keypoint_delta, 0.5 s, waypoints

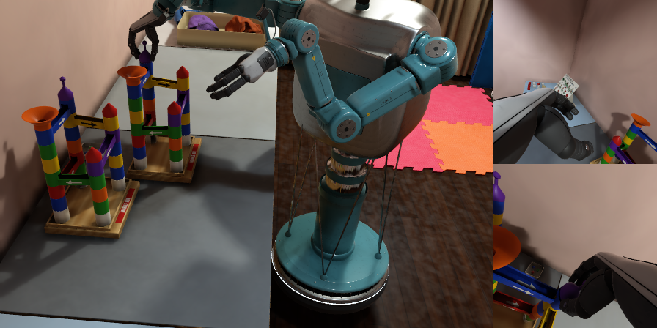R -277 600 1422, 0 100 -5, -95 1 32, 31, tips 15 22 124, 22 68 125, 4 68 125. L -46 499 1037, -83 55 9, 14 5 99, 56, tips 15 -11 124, 21 -82 125, 4 -82 125. Base. Camera 1663, 2 57 82, 100 -4 0

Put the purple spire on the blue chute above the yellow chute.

R500513500484500505516499494t503534489i499481494m501486495 L500500500499500495501500504t500500500i500500500m500500500 B500500500
